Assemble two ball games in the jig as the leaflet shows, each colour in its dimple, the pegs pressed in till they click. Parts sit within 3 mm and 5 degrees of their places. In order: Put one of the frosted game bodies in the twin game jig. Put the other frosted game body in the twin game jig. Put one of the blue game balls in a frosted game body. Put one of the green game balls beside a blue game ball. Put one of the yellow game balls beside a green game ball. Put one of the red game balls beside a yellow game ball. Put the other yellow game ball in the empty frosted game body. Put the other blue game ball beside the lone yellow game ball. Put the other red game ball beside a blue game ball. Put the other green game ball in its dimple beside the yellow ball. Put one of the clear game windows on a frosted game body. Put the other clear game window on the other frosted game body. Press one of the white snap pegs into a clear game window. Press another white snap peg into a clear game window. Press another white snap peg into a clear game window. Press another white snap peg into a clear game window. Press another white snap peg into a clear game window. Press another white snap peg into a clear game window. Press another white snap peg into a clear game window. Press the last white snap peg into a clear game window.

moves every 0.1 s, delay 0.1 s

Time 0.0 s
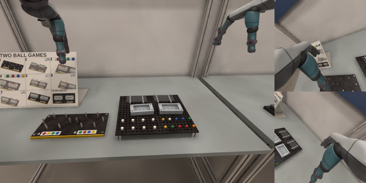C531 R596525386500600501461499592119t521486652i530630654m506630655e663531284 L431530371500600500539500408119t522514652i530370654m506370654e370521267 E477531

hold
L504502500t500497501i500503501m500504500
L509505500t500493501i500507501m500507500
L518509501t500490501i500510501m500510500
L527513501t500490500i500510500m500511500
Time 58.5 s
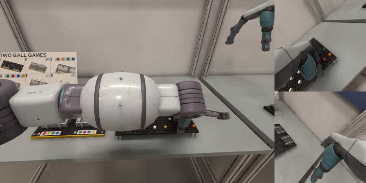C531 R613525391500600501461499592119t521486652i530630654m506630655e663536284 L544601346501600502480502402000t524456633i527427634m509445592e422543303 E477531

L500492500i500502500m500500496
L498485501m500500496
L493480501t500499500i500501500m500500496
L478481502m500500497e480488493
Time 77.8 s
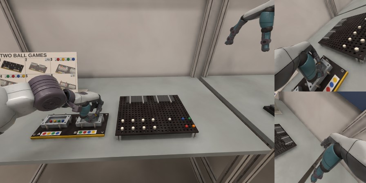C531 R613525391500600501461499592119t521486652i530630654m506630655e663536284 L452600363506599512463513408000t524455633i527429635m509445581e356544251 E477531

L501504499
hold
L500500500
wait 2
L500499500t500499500i500501500
Lt500501500i500499500
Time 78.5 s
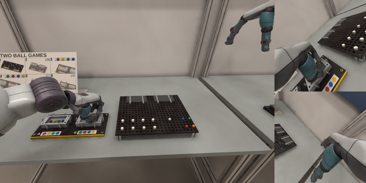C531 R613525391500600501461499592119t521486652i530630654m506630655e663536284 L452601363505599513462514409000t524456633i527429635m509445581e356544251 E477531

L500499500
Lt500501500i500499500
Lt500501500i500499500
Lt500503500i499497500
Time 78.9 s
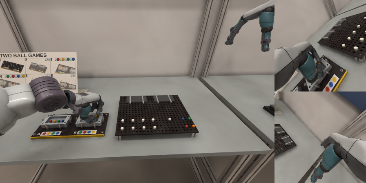C531 R613525391500600501461499592119t521486652i530630654m506630655e663536284 L452601363505599513462514409000t524457633i527428635m509445581e356544251 E477531

hold
Li500497500m500501504
L500496500m500500507
L500491500i500499500m500500508
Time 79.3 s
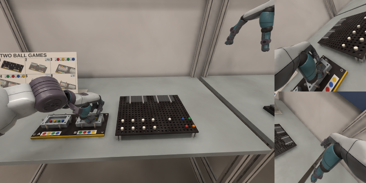C531 R613525391500600501461499592119t521486652i530630654m506630655e663536284 L452601363505599513462514409004t524459633i527425635m509446582e356544251 E477531

L502483500m500500507e501488502
L506477500e502484504
L520477499e507487511
L538485498e515492522
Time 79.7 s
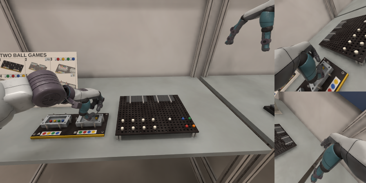C531 R613525391500600501461499592119t521486652i530630654m506630655e663536284 L453594363505599513462514409005t524460633i527424635m509446592e357540252 E477531

L550493498499500500500m500500501e522495531
L555498498498498500500e527497536
L556499498498497501500e532498539
L556500498499497501500e535498539
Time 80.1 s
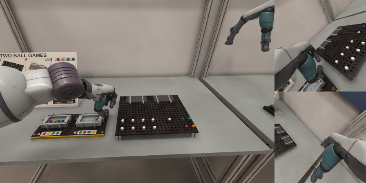C531 R613525391500600501461499592119t521486652i530630654m506630655e663536284 L471590362505599512463513408005t524460633i527424635m509446593e364538263 E477531

L556500498499497500500e536497537
L556500498498497500500e538497536
L556499498498497500500e543496536
L556500498499497501500e544497534
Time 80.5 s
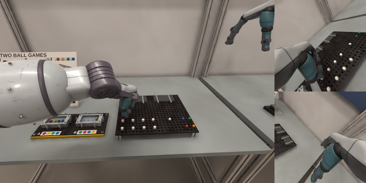C531 R613525391500600501461499592119t521486652i530630654m506630655e663536284 L495590361504600509467510406005t524460633i527424635m509446593e380536279 E477531

L556499498499497501500e546497532
L556500497498497500500e548498530
L556499497498497500500e550497528
L556500498499497501500e552498526
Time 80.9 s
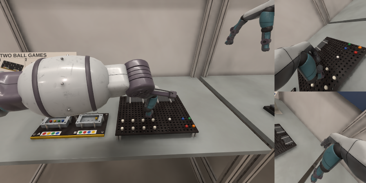C531 R613525391500600501461499592119t521486652i530630654m506630655e663536284 L518590360502600506472507404005t524460633i527424635m509446593e399535293 E477531

L556500498499497501500e553496523
L554500498499496500500e553499520
L546504498499496500500e545501515
L534509498499497500500e534503510
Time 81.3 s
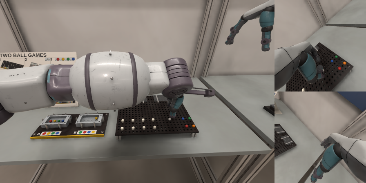C531 R613525391500600500461500592119t521486652i530630654m506630655e663535284 L541590359501600504477504403005t524460633i527424635m509446593e421534302 E477531

L519513499499498500500
L507514500
L501512500
L499507500
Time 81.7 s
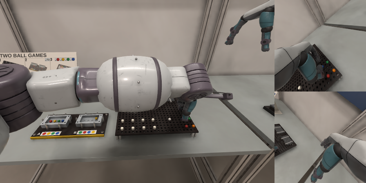C531 R613525391500600501461499592119t521486652i530630654m506630655e663536284 L551595358501600502480502402005t524460633i527424635m509446593e431536305 E477531

hold
L500501500
hold
hold
L500501499
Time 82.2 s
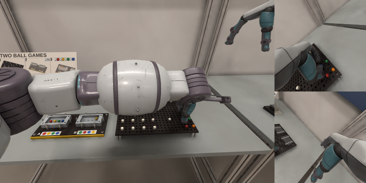C531 R613525391500600501461499592119t521486652i530630654m506630655e663536284 L551597358501600502480502402005t524460633i527424635m509446593e431538305 E477531

L500506499
L500511499
L500512500
L500509500e500513500
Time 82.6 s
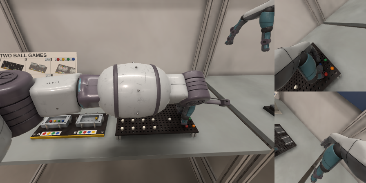C531 R613525391500600501461499592119t521486652i530630654m506630655e663536284 L551600358501600502480502402005t524460633i527424635m509446593e431539305 E477531

Le500512500
hold
hold
Lt500499500i500501500
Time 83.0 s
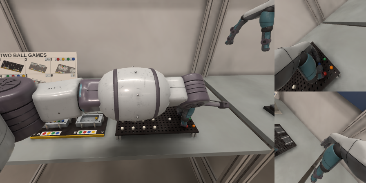C531 R613525391500600501461499592119t521486652i530630654m506630655e663536284 L551601358501600502480502402004t524460633i527424635m509446593e430543305 E477531

Lt500495500i500504500
hold
Lt500496500i501504500
Lt500497500i501504500
Lt500500499i500501499m500500499
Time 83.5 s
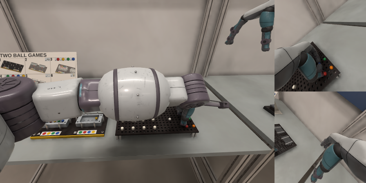C531 R613525391500600501461499592119t521486652i530630654m506630655e663536284 L551601358501600502480502402000t524455633i527428635m509446593e430543305 E477531

Lt500499498i500502498m500500496
hold
Li500502500m500500496
L500497500t500498500i500501501m500500496
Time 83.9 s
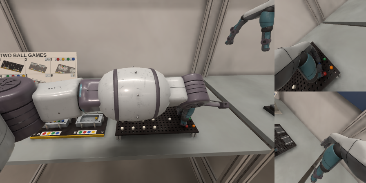C531 R613525391500600501461499592119t521486652i530630654m506630655e663536284 L551602358501600502480502402000t524456632i527429634m509446589e430543305 E477531

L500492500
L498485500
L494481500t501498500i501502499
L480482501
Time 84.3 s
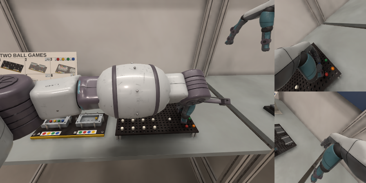C531 R613525391500600501461499592119t521486652i530630654m506630655e663536284 L550597358501600502480503402000t524455633i527428636m509446586e430542305 E477531

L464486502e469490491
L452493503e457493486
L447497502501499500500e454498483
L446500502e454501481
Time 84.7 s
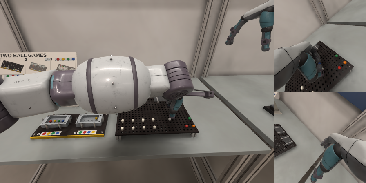C531 R613525391499600501461499592119t521486652i530630654m506630655e663536284 L535593359501600503480503402000t524455633i528428635m509446586e418538302 E477531

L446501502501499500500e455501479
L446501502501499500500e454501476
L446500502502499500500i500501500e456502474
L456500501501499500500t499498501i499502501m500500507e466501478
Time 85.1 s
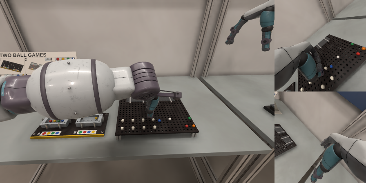C531 R613525391499600501461499592119t521486652i530630654m506630655e663536284 L512592359501600505481506402000t525454633i528430635m509446586e399538293 E477531

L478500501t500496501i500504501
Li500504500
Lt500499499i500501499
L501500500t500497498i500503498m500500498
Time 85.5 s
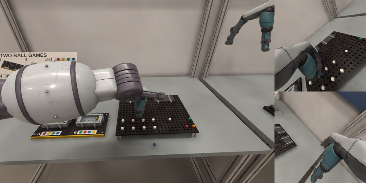C531 R613525391500600501461499592119t521486652i530630654m506630655e663536284 L504593360502600506482506402000t524451634i528433636m509446592e390539287 E477531

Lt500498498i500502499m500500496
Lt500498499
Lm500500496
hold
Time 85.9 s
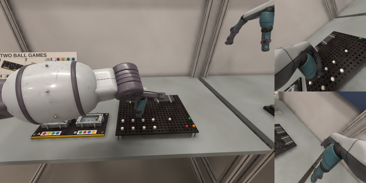C531 R613525391500600501461499592119t521486652i530630654m506630655e663536284 L504593360501600506482506402000t524450633i528434635m509446589e390539287 E477531

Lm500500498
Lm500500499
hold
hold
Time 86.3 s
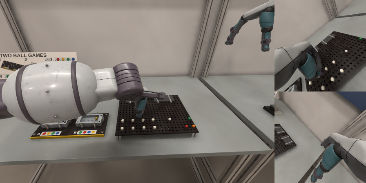C531 R613525391500600501461499592119t521486652i530630654m506630655e663536284 L504593360501600506482506402000t524450633i528434635m509446586e390539287 E477531

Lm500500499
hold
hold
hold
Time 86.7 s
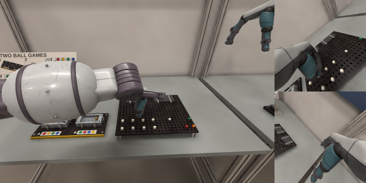C531 R613525391500600501461499592119t521486652i530630654m506630655e663536284 L504593360501600506482506402000t524450633i528434635m509446585e390539287 E477531

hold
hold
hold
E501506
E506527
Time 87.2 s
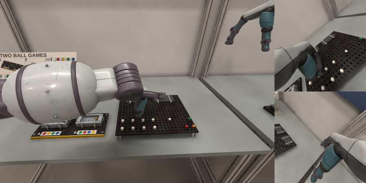C531 R613525391500600501461499592119t521486652i530630654m506630655e663536284 L504593360501600506482506402000t524450633i528434635m509446585e390539287 E477531

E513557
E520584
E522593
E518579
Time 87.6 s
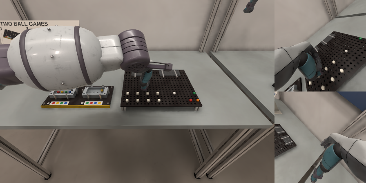C544 R622520387500600501466499594119t521486652i530630654m506630655e666531277 L511588362502600506477506403000t524450633i528434635m509446585e393534295 E480545

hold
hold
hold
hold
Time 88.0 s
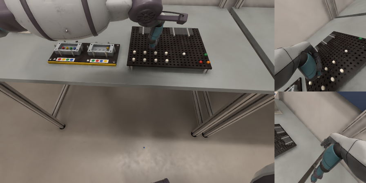C556 R629516384500600501471499596119t521486652i530630654m506630655e668527272 L517584364502600506472506404000t524450633i528434635m509446585e396530303 E483557

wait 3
B498500500
Lt500499499 B490500500
B477500500
B464500500
